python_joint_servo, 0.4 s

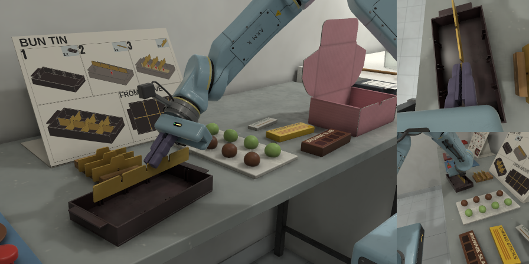R joints -18 40 24 101 51 39 53, 464 439 80, -12 75 -65, 98 17 1, 2. Torso joints 464. Camera -94 827 369, 71 -63 -33, -66 -75 2
arm.servo_j([-0.319, 0.693, 0.412, 1.770, 0.893, 0.681, 0.928])
arm.gripper.move(0.002)
torso.move(0.464)

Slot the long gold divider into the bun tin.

arm.servo_j([-0.329, 0.697, 0.403, 1.763, 0.884, 0.684, 0.942])
arm.gripper.move(0.000)
